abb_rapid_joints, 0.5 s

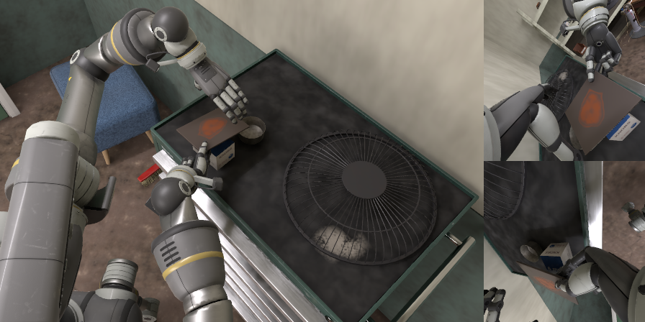R joints 125 -2 -83 112 -119 49 43, 472 315 106, 13 99 5, 1 5 -100, 0, tips 13 33 104, 20 44 106, 6 44 104, -9 36 47, -18 35 43. L joints 147 102 -77 119 112 -85 -27, 495 406 147, 20 12 -97, -69 72 -5, 81, tips 13 31 89, 18 -110 90, 3 -110 91, -10 -111 88, -26 -105 70. Torso joints 130. Camera 587 -227 875, -3 55 -83, 100 6 0
T_ROB_R: MoveAbsJ [125.1,-2.0,-82.9,111.7,-118.9,49.3,43.4], vmax, fine, tool0;
T_ROB_R: g_MoveTo 0.0;
T_ROB_R: Set_thumb [13.3,32.9,104.4];
T_ROB_R: Set_index [20.3,43.9,106.0];
T_ROB_R: Set_middle [5.9,44.4,104.4];
T_ROB_R: Set_ring [-8.7,35.8,46.7];
T_ROB_R: Set_little [-18.1,35.1,42.7];
T_ROB_L: MoveAbsJ [147.3,101.7,-76.7,118.9,111.9,-84.8,-27.2], vmax, fine, tool0;
T_ROB_L: g_MoveTo 80.6;
T_ROB_L: Set_thumb [12.8,31.2,89.1];
T_ROB_L: Set_index [17.9,-109.9,89.5];
T_ROB_L: Set_middle [3.1,-110.4,90.6];
T_ROB_L: Set_ring [-10.3,-111.3,87.7];
T_ROB_L: Set_little [-25.9,-105.1,69.6];
Set_torso [130.5];

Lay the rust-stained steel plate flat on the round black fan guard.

T_ROB_R: MoveAbsJ [125.7,-1.6,-83.2,112.2,-120.3,47.8,44.8], vmax, fine, tool0;
T_ROB_R: g_MoveTo 0.4;
T_ROB_R: Set_thumb [17.7,66.2,84.2];
T_ROB_R: Set_index [15.1,25.2,96.8];
T_ROB_R: Set_middle [4.0,29.7,96.2];
T_ROB_R: Set_ring [-9.0,36.1,46.3];
T_ROB_R: Set_little [-17.8,35.1,42.7];
T_ROB_L: MoveAbsJ [147.4,101.7,-76.7,118.9,111.9,-84.8,-27.1], vmax, fine, tool0;
T_ROB_L: g_MoveTo 80.2;
T_ROB_L: Set_thumb [12.7,31.3,88.9];
T_ROB_L: Set_index [17.9,-110.2,89.2];
T_ROB_L: Set_middle [3.0,-110.4,90.5];
T_ROB_L: Set_ring [-10.2,-111.5,87.4];
